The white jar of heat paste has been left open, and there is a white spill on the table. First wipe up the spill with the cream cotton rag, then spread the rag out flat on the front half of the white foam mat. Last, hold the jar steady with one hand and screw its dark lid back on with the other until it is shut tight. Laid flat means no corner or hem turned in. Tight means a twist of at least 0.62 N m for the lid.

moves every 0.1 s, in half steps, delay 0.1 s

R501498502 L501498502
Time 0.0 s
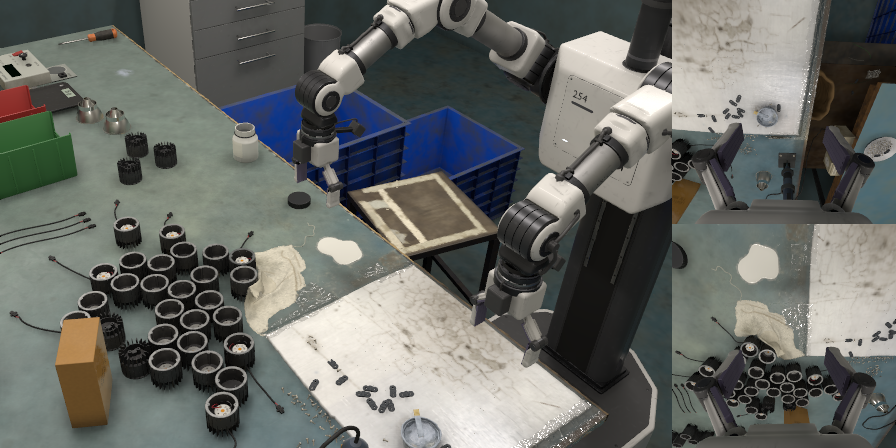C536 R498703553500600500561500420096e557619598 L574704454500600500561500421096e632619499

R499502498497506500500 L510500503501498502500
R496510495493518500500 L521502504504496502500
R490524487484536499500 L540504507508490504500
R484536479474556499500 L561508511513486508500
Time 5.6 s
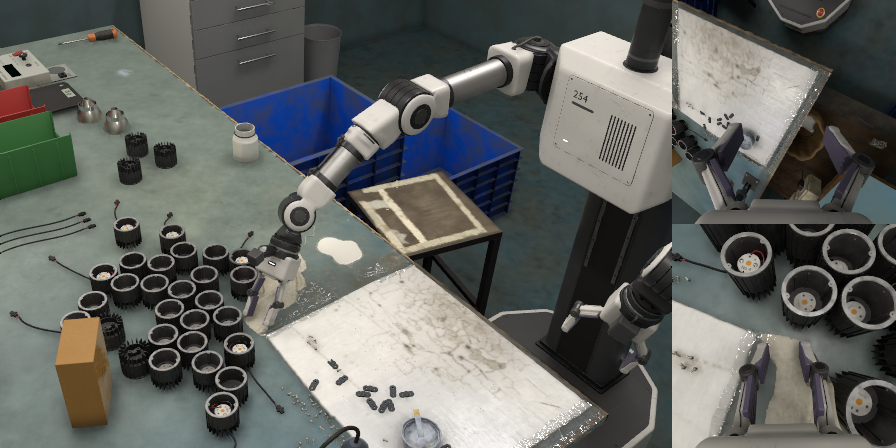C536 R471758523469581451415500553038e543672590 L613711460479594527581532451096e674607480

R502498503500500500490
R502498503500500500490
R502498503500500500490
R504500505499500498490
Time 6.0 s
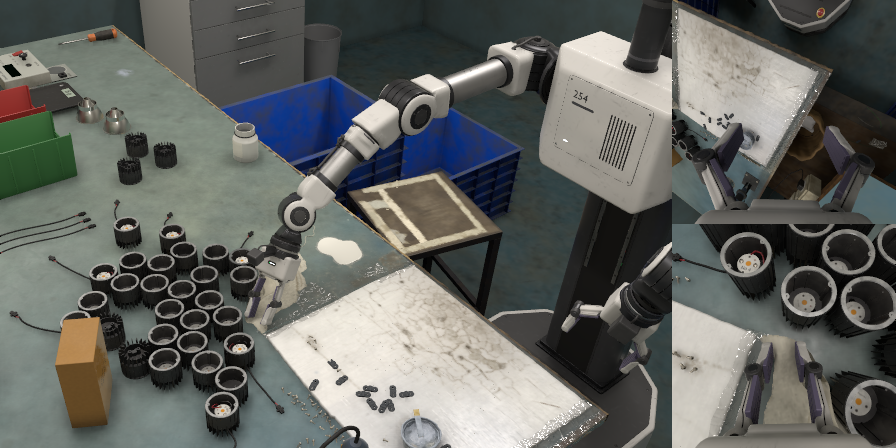C536 R471758523469581451415499553026e543672590 L613711460479594527581532451096e674607480

R504500505499500498490
R502500503500500500491
R502500503500500500492
hold
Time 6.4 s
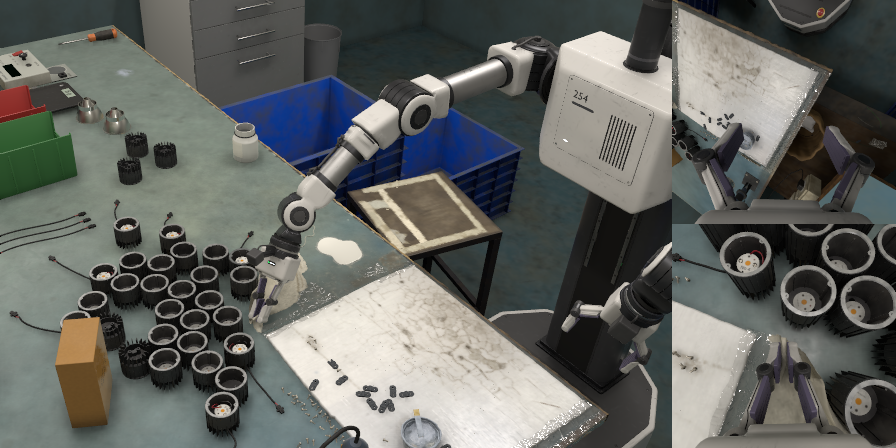C536 R471758523469581451415500553006e543673590 L613711460479594527581532451096e674607480

R504498505500500500495
hold
hold
R502498503
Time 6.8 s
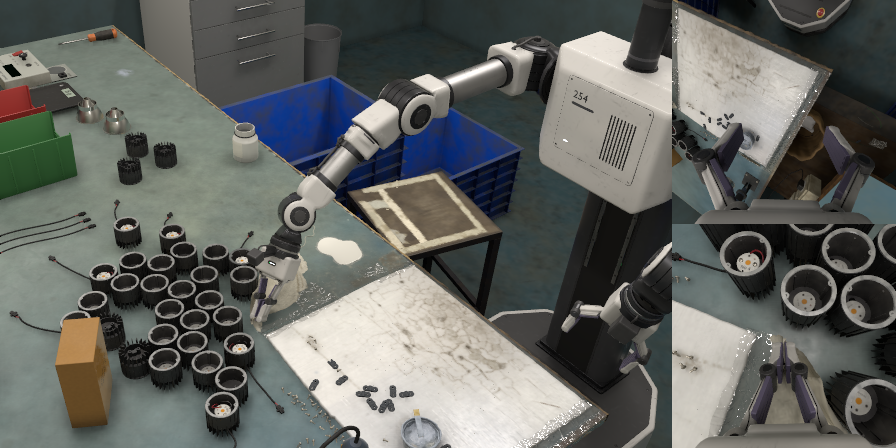C536 R471758523469581451415500553002e543672590 L613711460479594527581532451096e674607480

hold
hold
R504492505
R505486506
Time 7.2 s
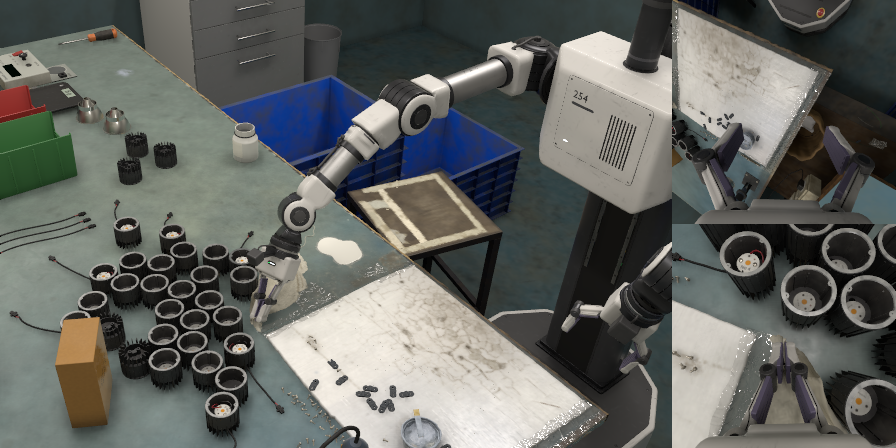C536 R471758523469581451415500553002e543672590 L613711460479594527581532451096e674607480

R506472508
R507460512498498501500
R509446518496496501500
R511434524494494502500
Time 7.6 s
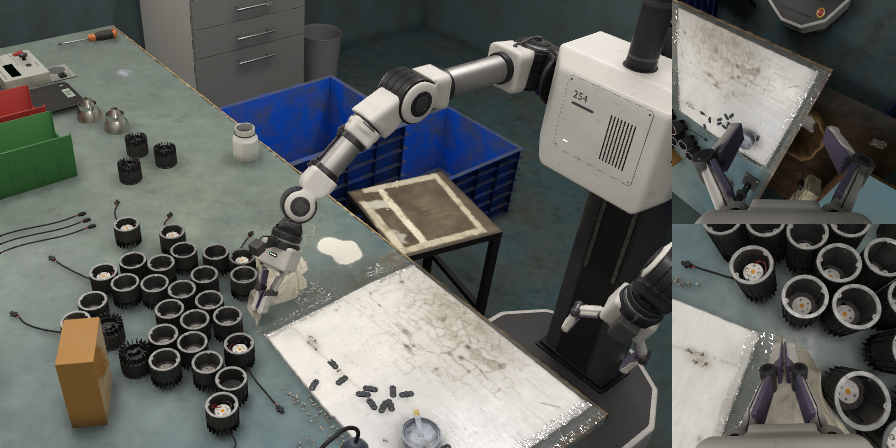C536 R472751525468580449415500552002e543662591 L613711460479594527581532451096e674607480

R514422532492490503500
R517416539488486504500
R517410545485482504500
R518408547484480505500
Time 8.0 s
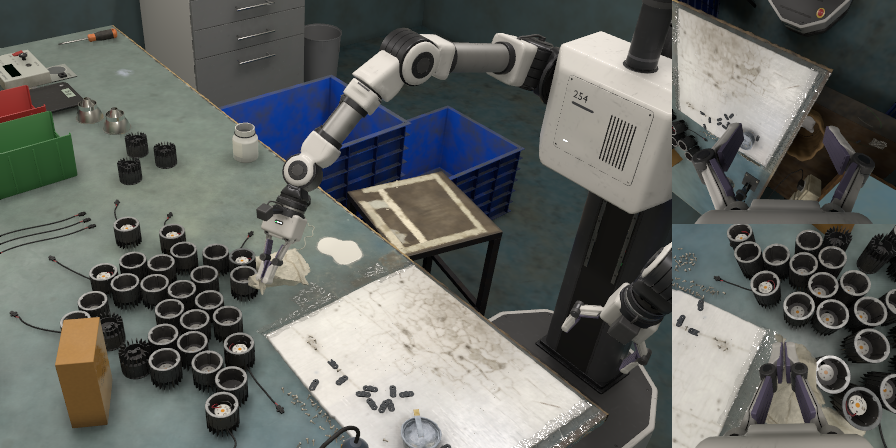C536 R475734532470575440411500545002e542643599 L614711460479594527581532451096e674607480

R522408546486476505500
R528410544489472506500
R536412541494468502500
R542414539497464500500
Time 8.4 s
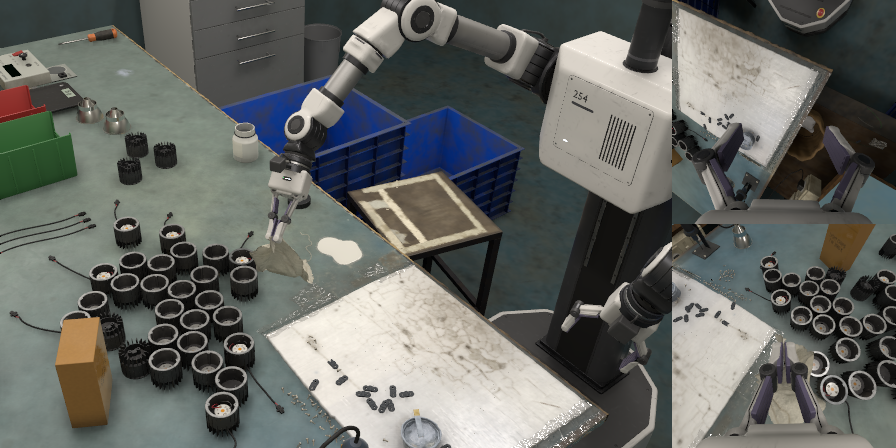C536 R480715541479568430404499528002e543627612 L613711461479594527581532451096e674607480

R546414538502460499500
R549418538503456498500
R555426539506454498500
R560440540506454498500
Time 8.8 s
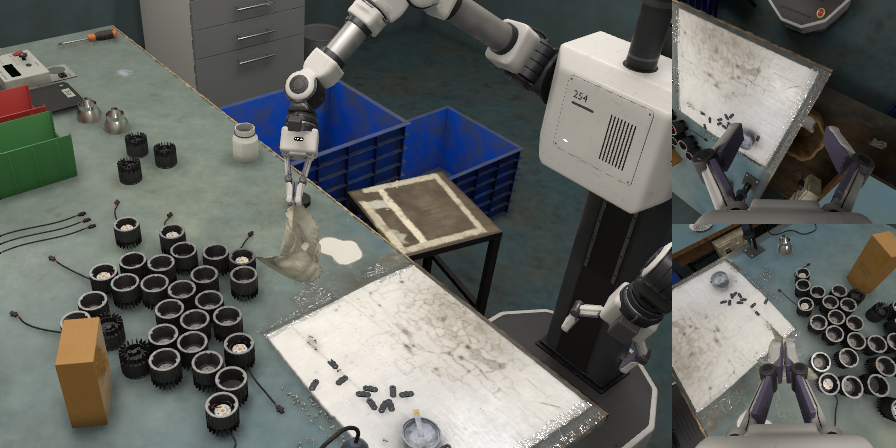C536 R490698548500569428400499499002e546616623 L613711461479594527581532451096e674607480

R569456538503452498500
R575472539503450498500
R581486541502448499500
R584498544502450499500
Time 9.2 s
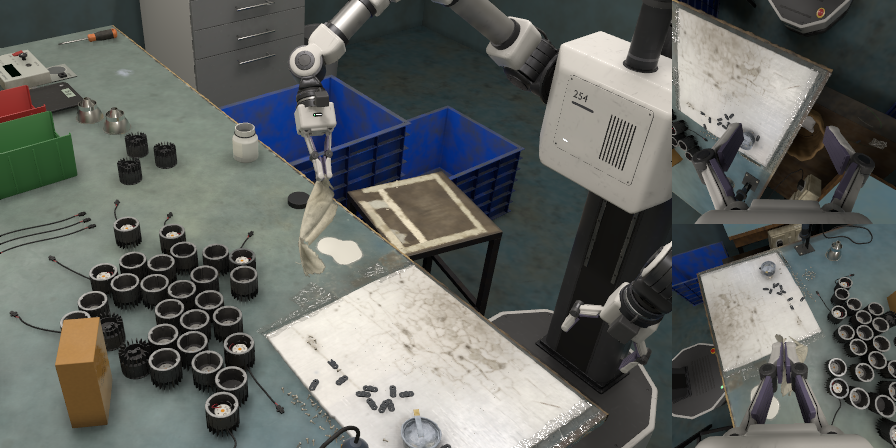C536 R505691556524571434406499465002e548610629 L613711461479594527581532451096e674607480

R583506543502452499500
R574510542502456499500
R559518535502464499500
R541526531502472499500
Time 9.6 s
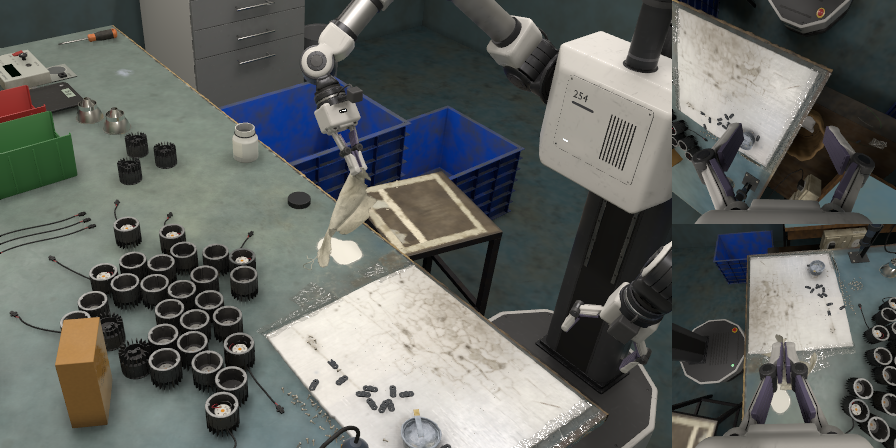C536 R521694564543571444421499439002e550608632 L613711461479594527581532451096e674607480

R519538528502482499500
R499546528502490499500
R486552531
R478552534
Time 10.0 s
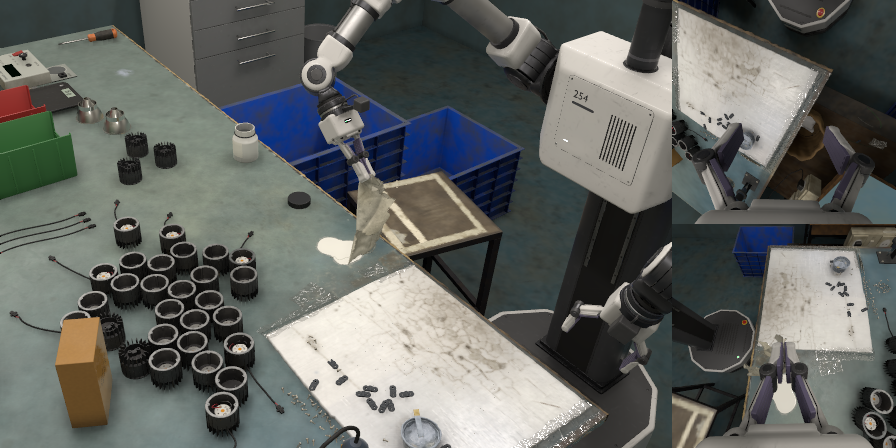C536 R521703569548571448426500432002e545614633 L613711460479594527581532451096e674607480

R475554539
R470554543
R468554544
R470554543
